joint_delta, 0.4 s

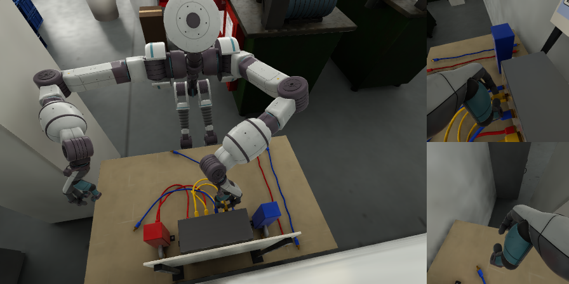R joints 140 81 -106 110 -112 80 -42, 720 -527 206, 51 35 -79, -1 -91 -41, 16, tips 24 32 133, 25 84 135, 9 54 93. L joints 138 21 -114 92 -95 85 -7, 823 30 139, 36 -30 -88, 7 -94 35, 1, tips 23 -42 132, 27 -71 135, 9 -56 79. Torso joints 389. Base. Camera 1073 -98 1069, -54 13 -83, 19 98 3

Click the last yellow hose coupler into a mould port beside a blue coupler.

R499499500499500499500499t500500500i500501500m500500500 L497496501487501499491499t504482491i504518490m500500500 B500500500
